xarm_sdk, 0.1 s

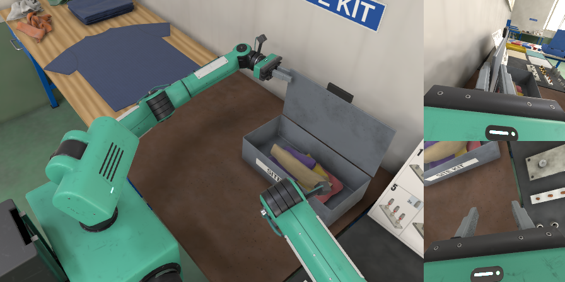R 441 -215 227, 42 11 -90, -10 -98 -17, 62. L 832 152 283, 17 -98 0, -98 -17 1, 16. Base. Camera -7 -480 1012, 43 55 -71, 78 -63 -2
right.set_servo_cartesian([441.5, -214.6, 227.4, -169.2, -23.4, -10.3])
right.set_gripper_position(480)
left.set_servo_cartesian([832.0, 152.4, 282.5, 122.0, -89.6, -22.0])
left.set_gripper_position(127)
base.move(0.0, 0.0, 0.0)

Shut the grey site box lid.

right.set_servo_cartesian([441.5, -214.5, 227.5, -169.2, -23.4, -10.3])
left.set_servo_cartesian([825.8, 152.2, 282.4, 270.0, -88.2, -171.4])
base.move(-0.1, 0.0, 0.0)
